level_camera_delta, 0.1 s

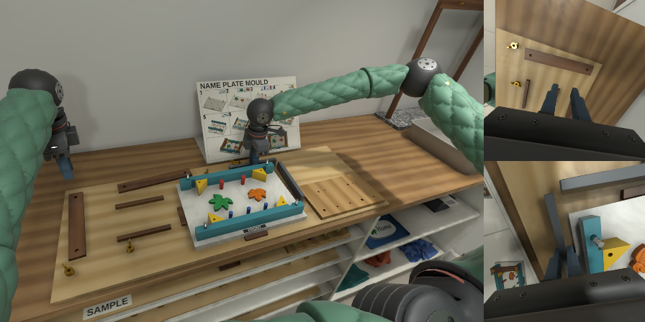R 97 604 786, 1 100 0, 38 0 -93, 11. L -393 467 524, 0 100 0, -46 0 89, 25. Camera 647, 6 60 80, 100 -9 0

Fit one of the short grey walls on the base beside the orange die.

R500486500500500500489 L500500500
